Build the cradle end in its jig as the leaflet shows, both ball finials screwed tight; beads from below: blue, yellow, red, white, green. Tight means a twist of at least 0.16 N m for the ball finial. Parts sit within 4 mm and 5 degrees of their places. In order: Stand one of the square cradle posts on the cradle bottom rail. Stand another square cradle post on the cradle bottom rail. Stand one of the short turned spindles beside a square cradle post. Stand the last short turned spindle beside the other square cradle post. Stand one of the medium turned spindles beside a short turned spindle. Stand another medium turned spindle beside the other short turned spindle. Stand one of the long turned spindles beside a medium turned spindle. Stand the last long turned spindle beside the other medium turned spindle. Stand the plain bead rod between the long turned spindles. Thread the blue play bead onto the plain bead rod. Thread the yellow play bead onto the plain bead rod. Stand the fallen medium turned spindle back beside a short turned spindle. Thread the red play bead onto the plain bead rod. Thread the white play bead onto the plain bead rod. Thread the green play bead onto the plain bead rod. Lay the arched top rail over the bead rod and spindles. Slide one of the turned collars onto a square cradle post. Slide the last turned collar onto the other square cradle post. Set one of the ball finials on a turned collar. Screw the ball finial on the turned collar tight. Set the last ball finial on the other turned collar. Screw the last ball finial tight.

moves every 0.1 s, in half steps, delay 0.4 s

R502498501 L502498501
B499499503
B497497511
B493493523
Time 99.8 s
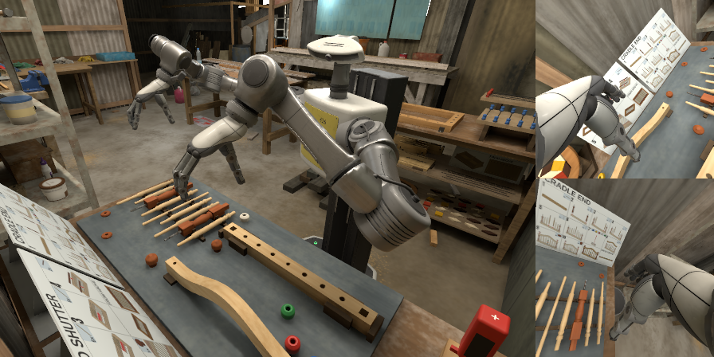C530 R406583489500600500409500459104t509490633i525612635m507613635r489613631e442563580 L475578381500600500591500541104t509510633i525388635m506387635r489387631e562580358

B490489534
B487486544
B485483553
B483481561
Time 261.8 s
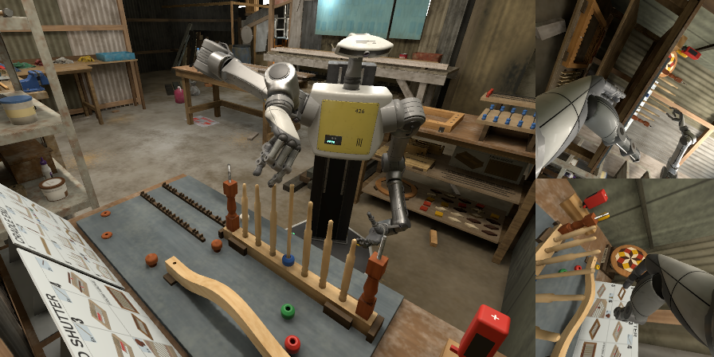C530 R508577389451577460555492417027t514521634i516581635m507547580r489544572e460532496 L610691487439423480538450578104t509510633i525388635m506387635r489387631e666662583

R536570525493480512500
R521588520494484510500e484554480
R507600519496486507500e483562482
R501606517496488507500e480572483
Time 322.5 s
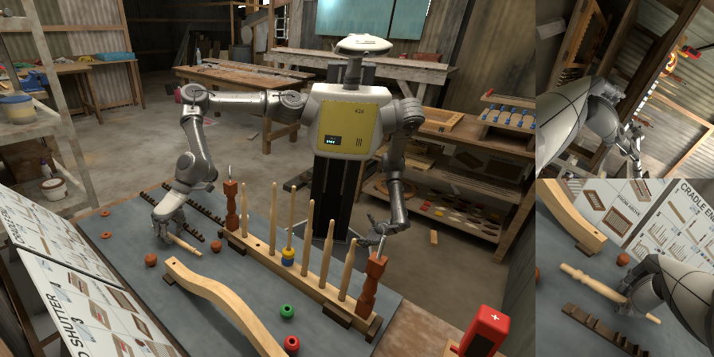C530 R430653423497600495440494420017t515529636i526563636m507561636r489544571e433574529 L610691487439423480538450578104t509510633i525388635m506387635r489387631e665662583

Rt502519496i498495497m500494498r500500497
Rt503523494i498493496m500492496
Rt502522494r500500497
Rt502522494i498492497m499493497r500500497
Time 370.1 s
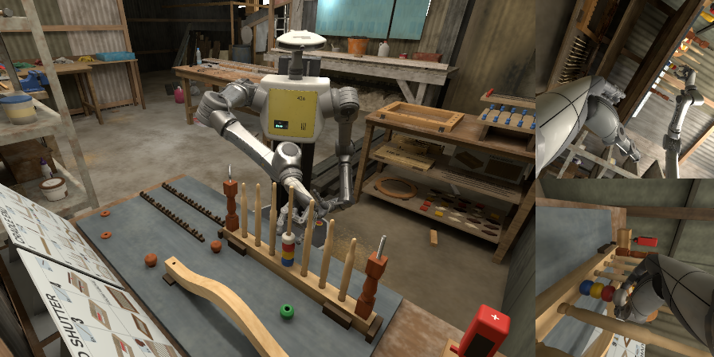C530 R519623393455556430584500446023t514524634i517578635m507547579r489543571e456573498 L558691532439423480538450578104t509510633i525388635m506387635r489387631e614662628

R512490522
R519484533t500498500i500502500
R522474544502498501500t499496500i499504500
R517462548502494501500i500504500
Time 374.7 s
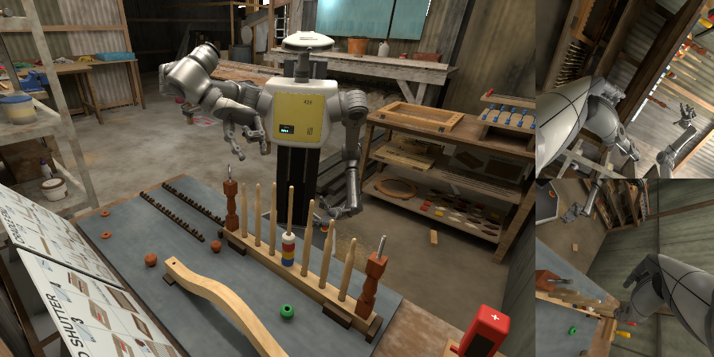C530 R496577411535577447584500555029t513520634i516582635m507547580r489543571e427551496 L566691511439423480538450578104t509510633i525388635m506387635r489387631e623662604

B549532500
B544528499
B537524499
B529519500
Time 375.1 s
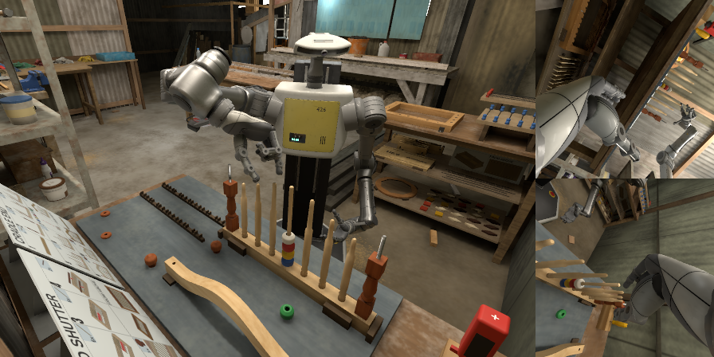C530 R506577385535577447584500555029t513520634i516582635m507547580r489543571e437551471 L576691485439423480538450578104t509510633i525388635m506387635r489387631e634662578

B520513500
B510506500
hold
hold
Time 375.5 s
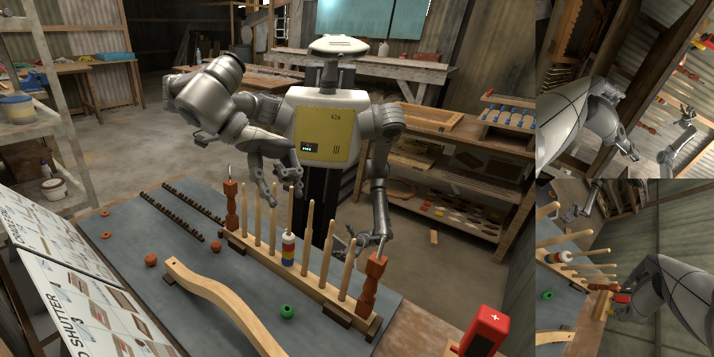C530 R514577365535577447584500555029t513520634i516582635m507547580r489543571e444550453 L584691464439423480538450577104t509510633i525388635m506387635r489387631e641662559

hold
hold
hold
hold
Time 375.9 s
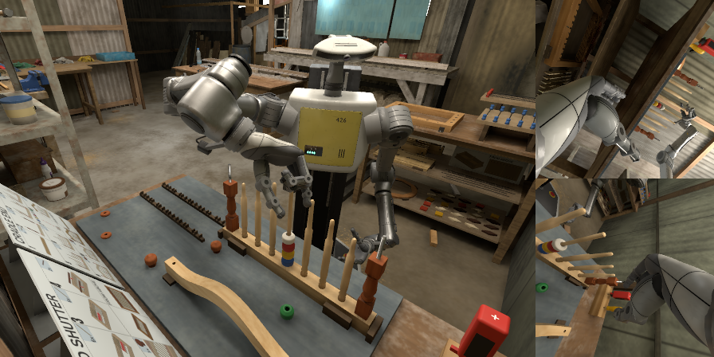C530 R515577361535577446584500555029t513520634i516582635m507547580r489543571e445550450 L586691461439423481538450578104t509510633i525388635m506387635r489387631e642662556

hold
hold
hold
hold
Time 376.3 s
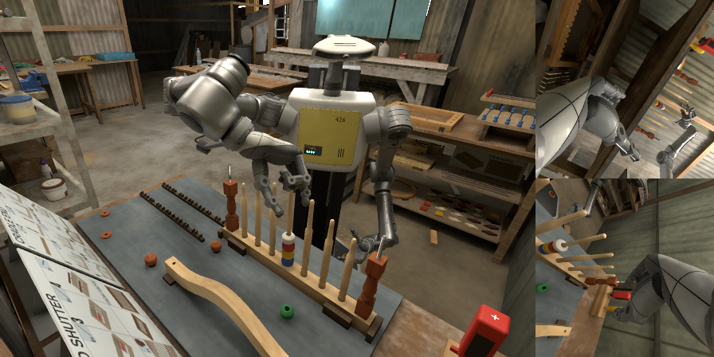C530 R515577361535577447584500555029t513520634i516582635m507547580r489543571e445551450 L586691460439423480538450577104t509510633i525388635m506387635r489387631e642662556

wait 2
R501514503
R502534501
R502562501
R503586502e486538500
R501600503e486542500
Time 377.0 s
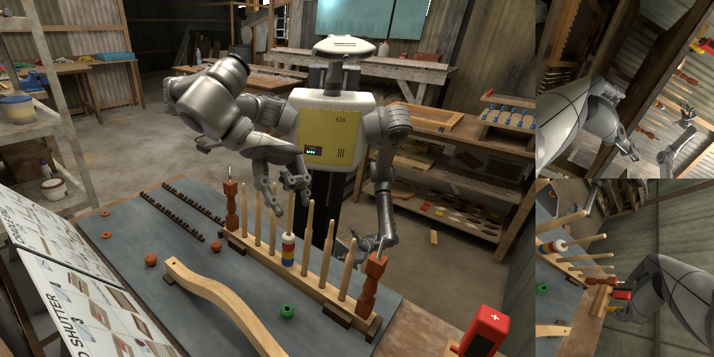C530 R515577361535577446584500555029t513520634i516582635m507547580r489543571e445551450 L586691461439423480538450578104t509510633i525388635m506387635r489387631e642662556

R502606504e488550497
R502608504e490558494
R503608502e494556494
R503606502e499552494
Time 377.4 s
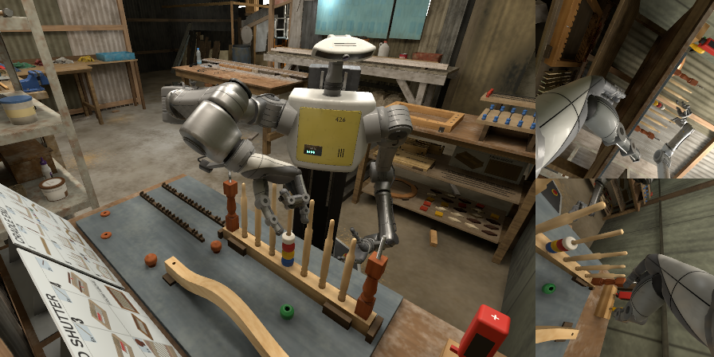C530 R516593361535577446584500555029t513520634i516582635m507547580r489543571e442559449 L586691460439423480538450578104t509510633i525388635m506387635r489387631e642662556

R502606504e501556491
R502596504498498499500e501554494
R503586502
R502564501
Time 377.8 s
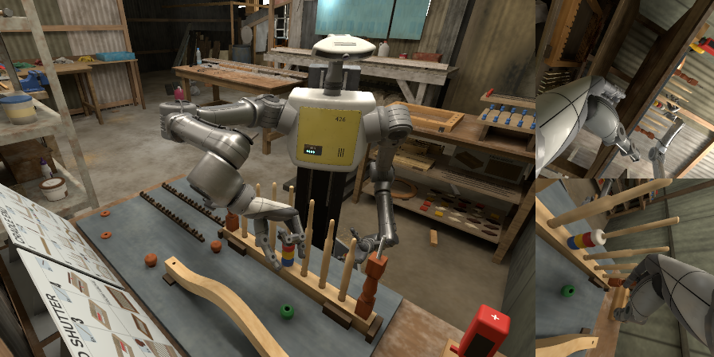C530 R516617361535577447584500555029t513520634i516582635m507547580r489543571e440571448 L586691460439423480538450578104t509510633i525388635m506387635r489387631e642662556

R501536503
R501514503
hold
hold
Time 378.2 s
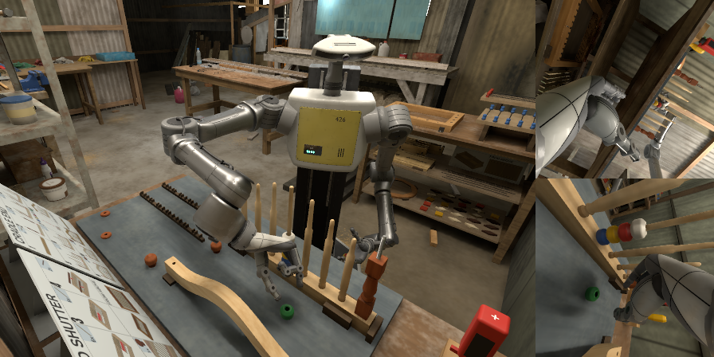C530 R517638361536576447583499555029t513520634i516582635m507547580r489543571e441582447 L586691460439423480538450578104t509510633i525388635m506387635r489387631e642662556

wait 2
R501506503
R502514501499500502500
R502524501
R502530501e504510498
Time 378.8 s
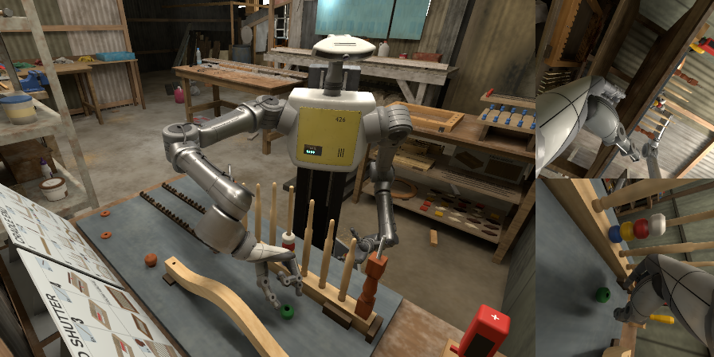C530 R516641361536576446583500555029t513520634i516582635m507547580r489543571e441583447 L586691461439423480538450578104t509510633i525388635m506387635r489387631e642662556

R499532502e504512498
R499528502
R501524503
R502518501
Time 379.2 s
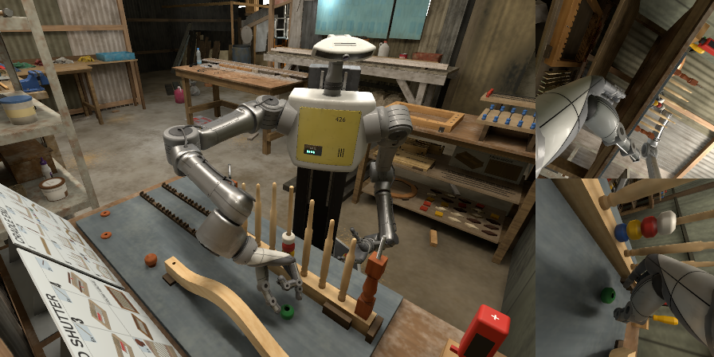C530 R517647361535576446583500555029t513520634i516582635m507547580r489543571e442586447 L586691461439423480538450578104t509510633i525388635m506387635r489387631e642662556

hold
R501500503
Rt500502500i500499500
Rt501505500i500495500
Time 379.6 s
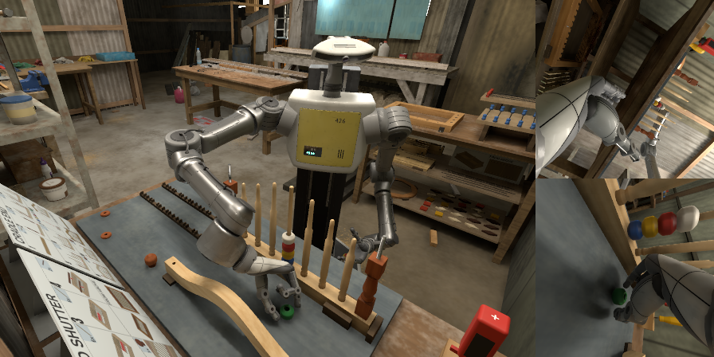C530 R516653361536576446583500555029t513520634i516582635m507547580r489543571e442589446 L586691461439423480538450577104t509510633i525388635m506387635r489387631e642663557

Rt501505500
Rt501504500i500495500
Rt501504500i500495500
Rt501504500
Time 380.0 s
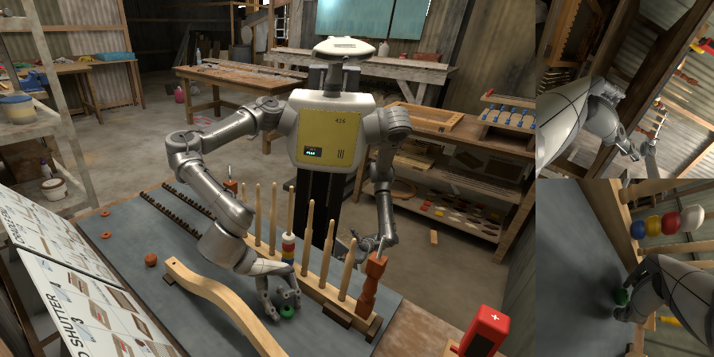C530 R516653361535576446583500555026t514522634i516581635m507547580r489543571e442589447 L586691461439423480538450578104t509510633i525388635m506387635r489387631e642663557

Rt501504500i500495500
Rt501504500i500495500
Rt500500499i500499500
Rt500505499i500495499m500500499
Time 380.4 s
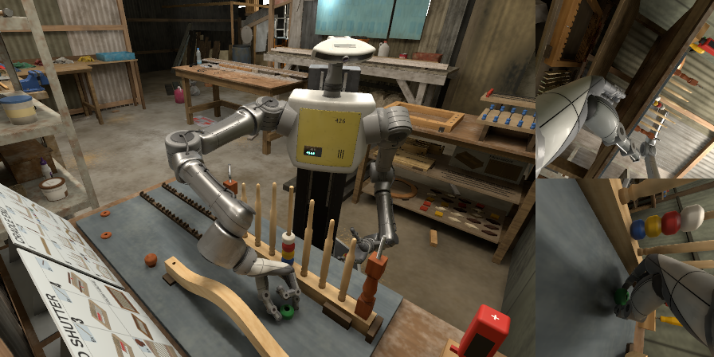C530 R516653361535576446583500555018t515527634i516575635m507547580r489543571e442589446 L586691461439423480538450578104t509510633i525388635m506387635r489387631e642663557

Rt500510497i501490497m500500497r500500497
Rt501513497i502488496m500500496
Rt501512497r500500497
R502492501t501513497i502488497m500500497r500500497
